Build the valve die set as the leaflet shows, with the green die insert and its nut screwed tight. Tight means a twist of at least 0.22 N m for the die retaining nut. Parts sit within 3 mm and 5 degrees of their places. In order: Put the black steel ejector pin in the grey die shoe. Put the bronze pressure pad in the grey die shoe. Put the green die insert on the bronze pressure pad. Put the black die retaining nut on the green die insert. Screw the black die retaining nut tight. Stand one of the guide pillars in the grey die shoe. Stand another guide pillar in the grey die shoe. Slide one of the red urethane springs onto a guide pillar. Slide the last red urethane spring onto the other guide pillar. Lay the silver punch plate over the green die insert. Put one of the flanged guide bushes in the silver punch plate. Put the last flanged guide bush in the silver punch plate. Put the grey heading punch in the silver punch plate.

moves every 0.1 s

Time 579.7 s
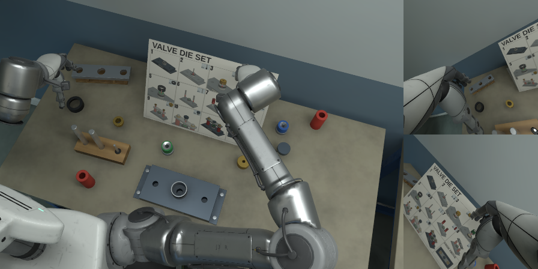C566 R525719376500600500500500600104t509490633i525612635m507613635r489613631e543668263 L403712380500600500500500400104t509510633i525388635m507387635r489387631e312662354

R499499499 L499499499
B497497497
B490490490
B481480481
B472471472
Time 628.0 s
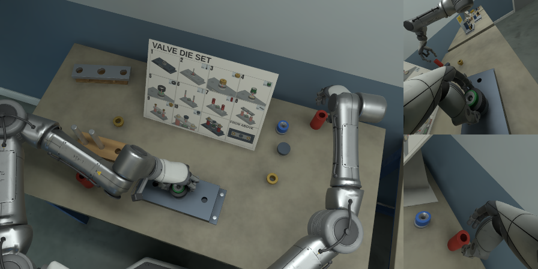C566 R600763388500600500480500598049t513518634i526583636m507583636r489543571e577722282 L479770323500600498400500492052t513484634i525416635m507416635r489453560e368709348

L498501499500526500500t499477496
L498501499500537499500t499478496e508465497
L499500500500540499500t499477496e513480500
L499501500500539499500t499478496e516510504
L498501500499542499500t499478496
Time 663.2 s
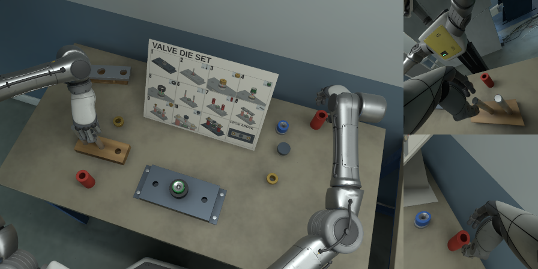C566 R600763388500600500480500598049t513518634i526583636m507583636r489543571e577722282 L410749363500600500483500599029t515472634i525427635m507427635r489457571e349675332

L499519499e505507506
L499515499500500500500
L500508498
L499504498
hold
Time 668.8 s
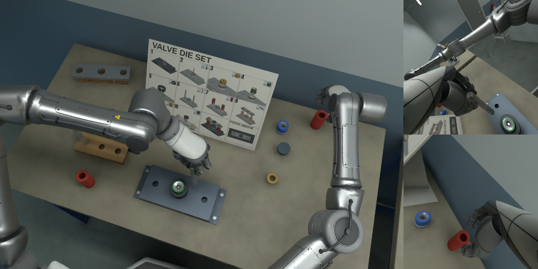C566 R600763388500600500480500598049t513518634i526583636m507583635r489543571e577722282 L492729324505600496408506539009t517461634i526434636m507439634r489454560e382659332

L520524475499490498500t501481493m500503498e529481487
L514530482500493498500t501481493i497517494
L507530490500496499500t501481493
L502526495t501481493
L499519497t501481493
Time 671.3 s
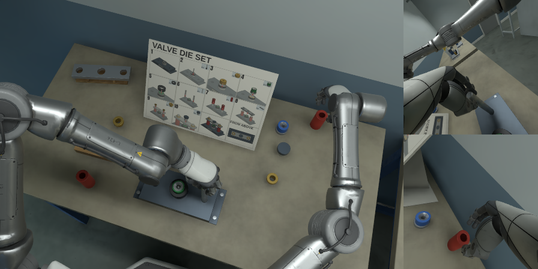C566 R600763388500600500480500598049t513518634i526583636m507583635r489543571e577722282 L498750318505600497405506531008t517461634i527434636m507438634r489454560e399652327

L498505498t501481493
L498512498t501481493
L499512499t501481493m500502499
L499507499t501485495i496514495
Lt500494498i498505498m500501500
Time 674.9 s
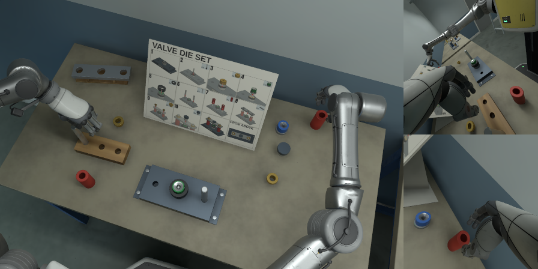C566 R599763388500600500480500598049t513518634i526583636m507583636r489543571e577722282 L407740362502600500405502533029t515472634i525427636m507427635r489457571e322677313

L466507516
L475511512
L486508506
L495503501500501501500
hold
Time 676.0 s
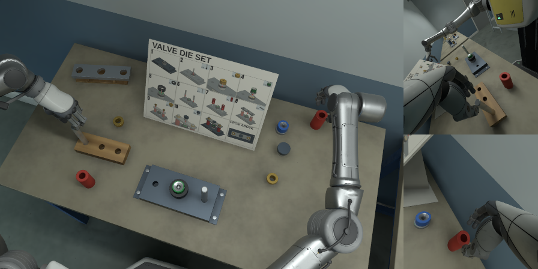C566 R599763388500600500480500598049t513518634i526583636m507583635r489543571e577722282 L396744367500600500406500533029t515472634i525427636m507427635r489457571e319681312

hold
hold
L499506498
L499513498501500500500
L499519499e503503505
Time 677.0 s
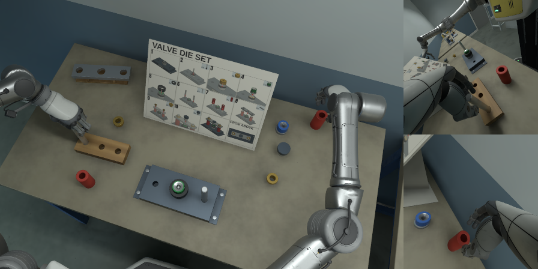C566 R599763388500600500480500598049t513518634i526583636m507583636r489543571e577722282 L396755367500600500406500533029t515472634i525427636m507427635r489457571e319683314

hold
Lt500498500i500503499m500501500
Lt501495500i500506499m500505500
Li500506500
Lt501496500m500505500
Lt501496500i500504500m500505500
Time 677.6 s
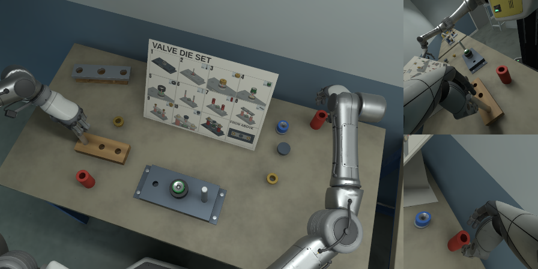C566 R599763388500600500480500598049t513518634i526583636m507583636r489543571e577722282 L396755367500600500406500533018t516467634i525433636m507433635r489457571e319683314

Li500505500m500505500
Lt501496500i500505500m500505500
Lt500501500i501500500m500505500
Lt500499500i500502500m500501500
Lt501491497i499505498m500503498r500500499
Lt502483495i498508497m500505497r500500497
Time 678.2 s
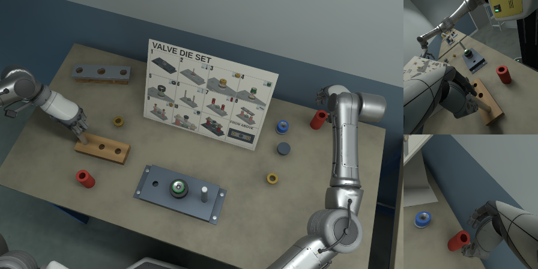C566 R599763388500600500480500598049t513518634i526583636m507583636r489543571e577722282 L396755367500600501406500533013t516466634i526437636m507437635r489457571e319683314

Lt501486496
Lt501485495m499506497r500500497
Lt501485495i499508497r500500497
L500498498t501485495r500500497
L500490498t501485495i499509497r500499497
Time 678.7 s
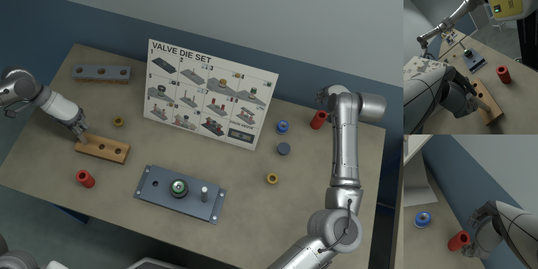C566 R599763388500600500480500598049t513518634i526583636m507583636r489543571e577722282 L396755367500600500406500533010t516464634i526436635m506438635r489457566e319683313

L499481499t501485495m500506497r500499497
L499476499t501483495i498510497m500507497r500499497
L500476499t501481493i497511496m500508496r500499497
L501484499t501481493i497512496
Lt501481493r500499498
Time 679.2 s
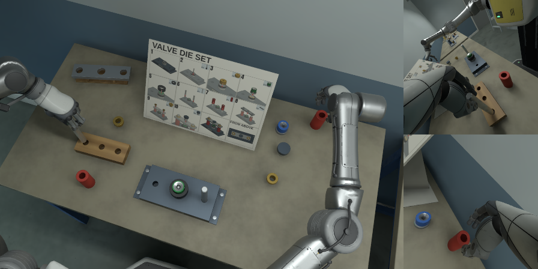C566 R599763388500600500480500598049t513518634i526583636m507583636r489543571e577722282 L396746367500600501406500533009t516463634i526436636m506438634r489455561e319681312

Lt501481494r500499499
Lt501481493r500498499
R499500498 L502497497t501481493
R499508497 L513492490t501481493
R500517496 L527488482t501481493e509491505
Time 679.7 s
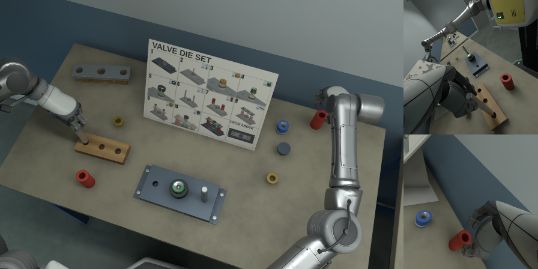C566 R599765388500600500480500598049t513518634i526583636m507583636r489543571e578723281 L399744365500600500406500533009t516463634i526436636m506438634r489453560e319681312

R500520497 L540489475500500499500t501481493m500507497e513489508
R501517497t500502500i500498500m500498500 L547493472t500481493e516490511
R500510498t501505500i500495500m500495500 L549496470499500499500t500481493e519491514
Ri500494500m500495500 L548498470t500482493e521491515
Rt501504500i500494500m500495500 L548498470499500498500t500482493e524490516
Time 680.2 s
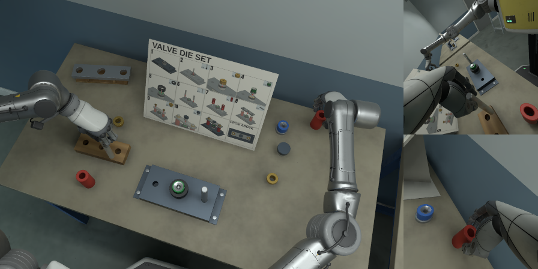C566 R599772388500600500480500598040t514522634i526578636m507579635r489543571e578727281 L425742350501600499406501533009t516463634i526436636m506438635r489453560e328674317

Rt501504500i500494500m500495500 L548498470t500482493e527489517
Ri500494500m500495500 L547498470500500498500t500482494e530488517
Rt501503500i500497500m500495500 L546500471500500497500t500482494e531487515
Rt500499500m500499500 L541501474t500482494i497513495e532488514
Rt501508499i499495499m500497499r500500499 L536502477t500481493e531490512
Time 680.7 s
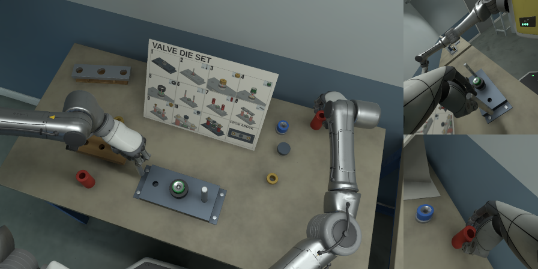C566 R600772387500600500480500598035t514523634i526574636m507574636r489543571e578726280 L449743336503600499406503533009t516463634i526436636m506438635r489453560e343667325

Rt501517496i499491497m500493497r500500497 L529503481t500481493e528493510
R498498499t502523494i498489497m500490496 L522505485499499498500t500481493e523495508
R498492499t502522495r500500497 L513507491t500481493
R498486499t502522495i498488497m499490497r500500497 L506506495500500499500t500481493
R498483498t502521495r500500497 L501504497t500481493
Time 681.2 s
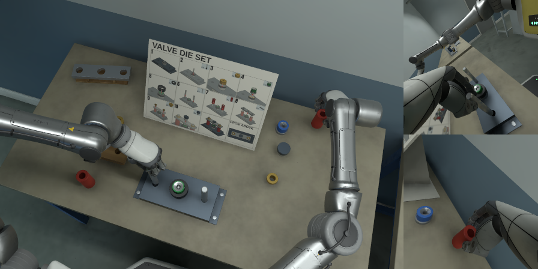C566 R600770388500600500480500598032t514526634i526573636m507573635r489544567e578725281 L459746331504600498406504533009t516463634i526436636m506438635r489453560e354663328

R498483498t502521495r500500497 Lt499481493
R498489499t502521495r500501497 Lt499481493
Rt501521495r500501497 Lt499481493
Rt501521494r500501497 Lt499481493
R499498498t501521494r500501497 Lt499481493
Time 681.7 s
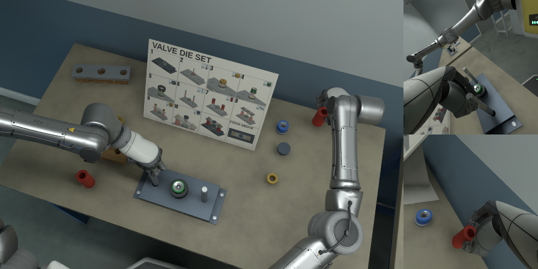C566 R599766388500600500480500598031t514525634i526573636m506573635r489545562e578724281 L459747331504600498406504533009t516463634i526436636m506438635r489453560e354663328

Rt501522494 Lt499481493
Rt501521494r500501499 Lt499481493
Rt501521494r500501499 L498498499t499481493
R499498497t501521494 L497498499t499481493
Rt501521495 Lt499481493
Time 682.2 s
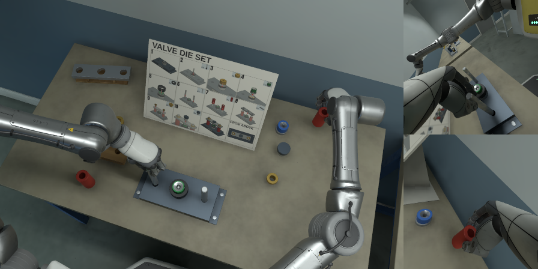C566 R600765387500600500480500598031t514525634i526573636m506573635r489546560e578724280 L458747331504600498406504533009t516463634i526436636m506438635r489453560e354664328

Rt501521495 Lt498482493
Rt501521495 Lt498482493
Rt501521494 Lt498482493
Rt501522494 L499500499t498481493
Rt501522494 L499501498t498481493m500506497
Rt500521494 L498503498t498481493
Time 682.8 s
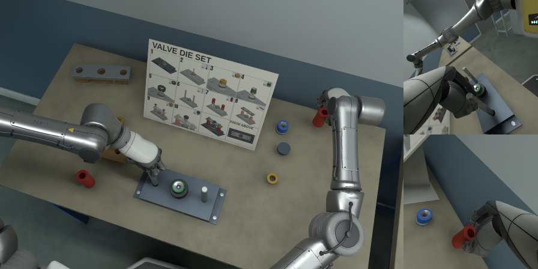C566 R600765387500600500480500598031t514525634i526573636m506573635r489546560e578724280 L458747331504600498406504533009t516463634i525436636m506438634r489453560e354664328

Rt500521494 L498504498t498482493
Rt500521494 L499504499t498482493
Rt500521495 L499504499500500500500t498482493
Rt500521495 Lt498482494
Rt500521494 L498500499t498482494
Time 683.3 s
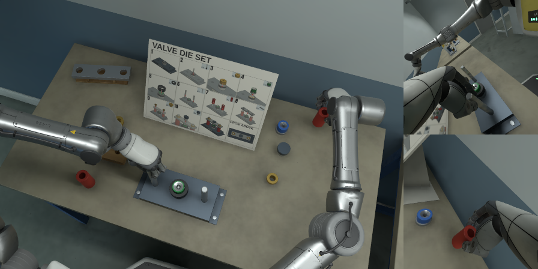C566 R600765387500600500480500598031t514525634i526573635m506573635r489546560e578724280 L458750330504600498406504533009t516463633i525436636m506438634r489453560e355664329

Rt500522494 Lt497482494
Rt500522494 Lt497481493i498513495
Rt500521494 Lt497481493
Rt500521494 L499503499t497481493
Rt500521494 L499511499t497481493
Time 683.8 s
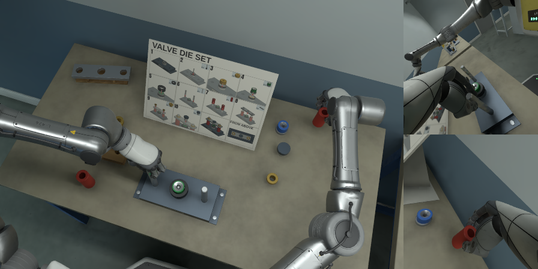C566 R600765387500600500480500598031t514525634i526573636m506573635r489546560e578724280 L458751330504600498406504533009t516463634i526437635m506438634r489453560e355665329

Rt500521494 L499513498t497481493
Rt499521495 L499507499t497481493
Rt499521495 L499503499t498491497i498506498m500503499
Rt499521495 Lt500501500i500501500m500501500
Rt499522494 Li500499500m500499500
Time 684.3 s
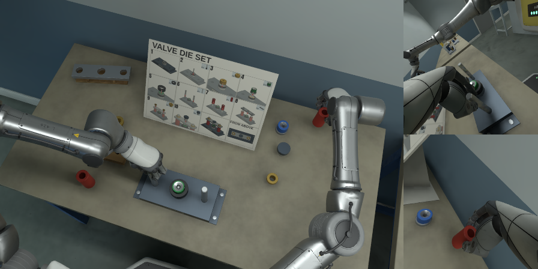C566 R600765387500600500480500598031t514525634i526573635m506573635r489546560e578724280 L458755330504600498406504533011t516464634i526436636m506438635r489453560e356666331

Rt499522494
Rt499522494 Lt500500499i500499500m500498500
Rt499522494 Lt500501500i500499500m500498500
Rt499522494m501491497 Lt499504500i500495500m500495500
Rt499522494
Rt499522494 Li500496500m500496500r500501502
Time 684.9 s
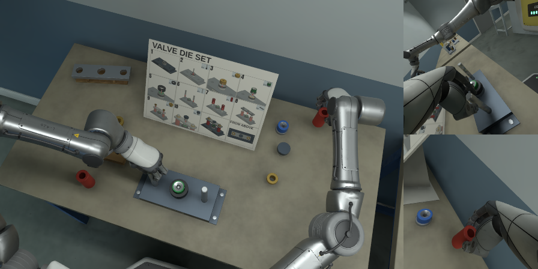C566 R600765387500600500480500598032t514525634i526573635m507573635r489546560e578724280 L458755330504600498406504533020t515468634i526431636m506433635r489453560e356666331

Rt499522494 Lt500500501m500497500r500503506
R493493495500496500500t499522494 L499492499t500502501i499497500m500495501r500503507
R483485488500490500500t499522494 L499478499t499504500i499495500m500494501r500502507e496496496
R474480481500485500500t499522494 L488474499500502500500t500503500i499497500m500497501r500501505e485499493
R467479477500482500500t499522494 L471482499501506501500t499505500i500496500m500495500
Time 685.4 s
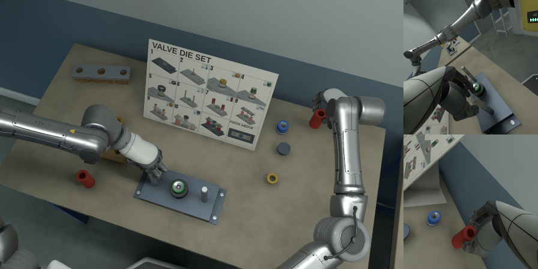C566 R594761383500600500467500595032t514525634i526573635m507573635r489546560e581722276 L457748331504600498406504534030t515472634i526426636m506426636r489456569e352664328

R463481476500481500500t499522494e509494484 L456494501501508501500t499507500i500494500m500493500r500500502
R462484475500481500500t499522494 L448504503500509501500t498509500i500491500m500490500
R463485474499480501500t499522494 L446511503500509501500e462522487
R463486475499480501500t499522494 L447513502500509502500e466518485
R463486474499480501500t499522494 L449514501500510502500e469517484
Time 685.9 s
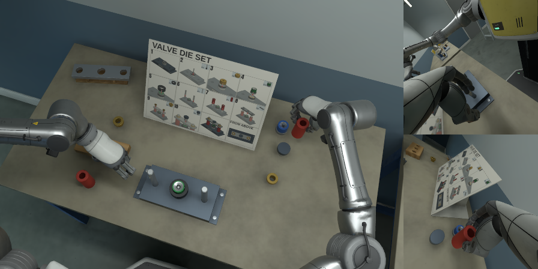C566 R577753371501600501439500579032t514525634i526573635m507573635r489546560e587720266 L434749332503600499412503547048t513481634i525417636m506417636r489456571e330674320

R463486473499480501500t499522494 L449514501500510502500e472516483
R462486474499481501500t499522494 L451515501500509502500e476513483
R462486474499481501500t499522494 L454516501500508502500
R463486474499480501500t499522494 L460517501500507502500
R464486475499480501500t499522494 L469519501500505502500
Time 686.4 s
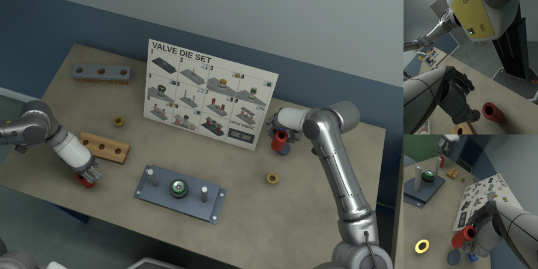C566 R555746356501600501413501549032t514525634i526573635m507573635r489546560e589718262 L406758333502600500421501562049t513482634i525417636m506416636r489456571e316682309

R464486475499481501500t499522494 L481516501500503502500
R463486474499480501500t499522494 L491508500
R463486474499480501500t499522494
R463486474499481501500t499522494e496494509
R462486474499481501500t499522494
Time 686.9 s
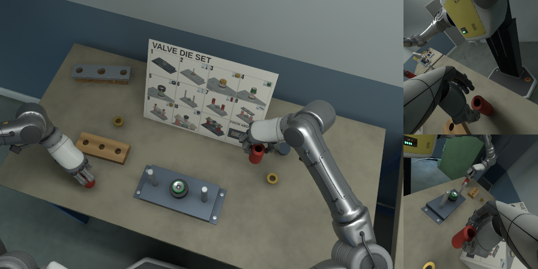C566 R536739342501600501401501515032t514525634i526573635m507573635r489546560e588716264 L401763333500600500423500564049t513482634i525417636m506416636r489456571e315684308

R463486474499480501500t499522494
R463487474499480501500t499522494
R463486474499480501500t499522494
R463486474499481500500t499522494
R463487474499481500500t499522494
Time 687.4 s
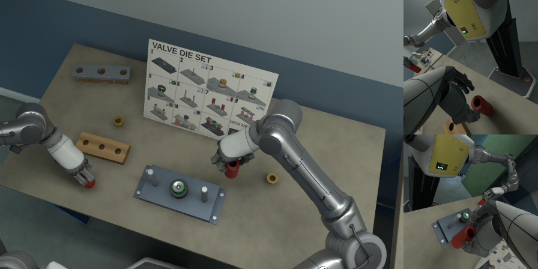C566 R516733329501600501402501479032t514525634i526573635m507573635r489546560e584714271 L401763333500600500423500564049t513482634i525417636m506416636r489456571e315684308

R463489474499480501500t499522494
R464491475499481501500t499522494i499489497
R470496478499484501500t499522494
R479502485499489501500t499522494
R488504491500494500500t499522494
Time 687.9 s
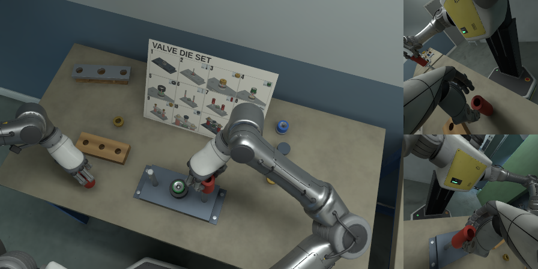C566 R500730318500600500412500452031t514525634i527573635m507573635r489546560e578714280 L401763333500600500423500564049t513482634i525417636m506416636r489456571e315684308

Rt499522494e498499503
R499500498t499522494
Rt499522494
Rt499522494
R501499499500500501500t499522494
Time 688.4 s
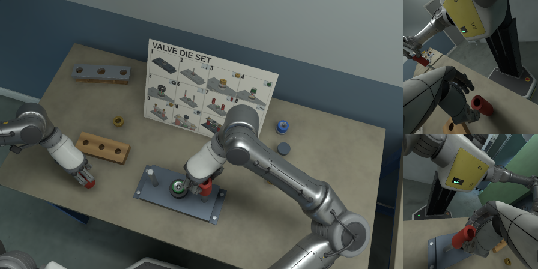C566 R498731316501600500414501449031t514525634i527573635m508573635r489546560e578714281 L401763333500600500423500564049t513482634i525417636m506416636r489456571e315683308

Rt499522494
Rt499522494 L502499499
Rt499522494
Rt499522494
Rt499522494
Rt499522494
Rt499522494
R499500499t500522494
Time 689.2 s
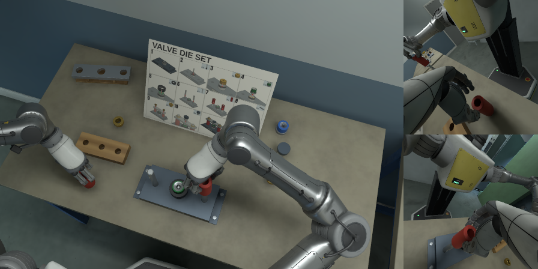C566 R498731316500600500414500449031t514525634i527573635m508573635r489546560e578714281 L402763333500600500423500564049t513482634i525417636m506416636r489456571e315683309

R499502500t500522494
R500505500t500522494
R500509499t500522494
R500518498t500522494
R500528498t500522494
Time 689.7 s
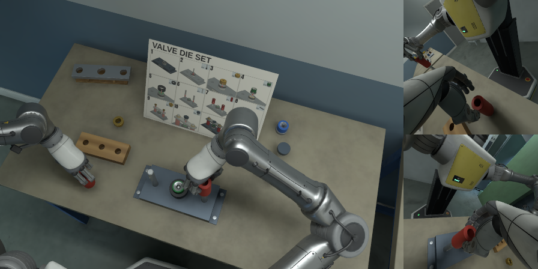C566 R498736317500600500414500449031t514525634i527573635m508573635r489546560e578717280 L402763333500600500423500564049t513482634i525417636m506416636r489456571e315683309

R501533499501500500500t500522494
R501533499t500522494
R500532499t500522494
R500533499t500522494
R500533499t500522494e501518495
